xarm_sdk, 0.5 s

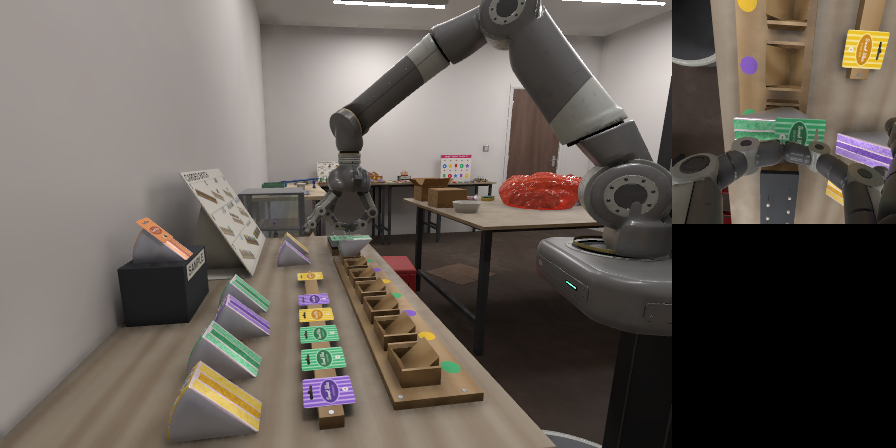R 585 -197 882, 1 1 -100, 95 31 2, 0, tips 0 -13 158, 30 113 166, 0 8 160, -30 114 166. Base. Camera 453 682 1071, 18 -96 -19, -98 -18 -1
arm.set_servo_cartesian([585.0, -197.2, 882.3, 179.1, -0.3, 108.1])
arm.set_gripper_position(0)
arm.move_thumb(0.0, -13.0, 158.1)
arm.move_index(30.3, 113.0, 165.7)
arm.move_middle(0.0, 8.2, 160.4)
arm.move_ring(-30.3, 113.8, 165.8)
base.move(0.0, 0.0, 0.0)

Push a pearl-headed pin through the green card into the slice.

arm.set_servo_cartesian([585.1, -197.2, 878.2, 179.1, -0.2, 108.1])
arm.move_thumb(0.0, -10.6, 157.3)
arm.move_index(30.3, 113.8, 165.9)
arm.move_middle(0.0, 4.9, 158.7)
arm.move_ring(-30.3, 113.7, 165.8)
